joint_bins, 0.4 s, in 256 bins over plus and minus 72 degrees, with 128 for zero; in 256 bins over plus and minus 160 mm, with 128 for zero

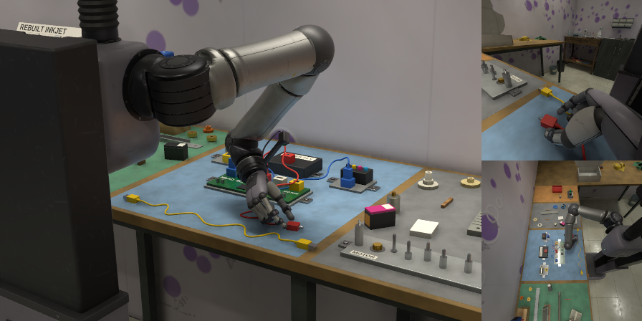R joints 101 19 39 108 -71 -93 -102, 317 -195 19, 16 -68 -71, -97 -23 0, 17, tips 13 19 104, 13 60 105, 5 37 63, -8 34 56. Torso joints 775. Base. Camera -834 -946 611, 76 57 -32, 59 -81 -3

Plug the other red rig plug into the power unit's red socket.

127 127 127 126 127 129 127 28 128 133 128 128 123 128 128 128 128 128 128 128 128 128 128 128
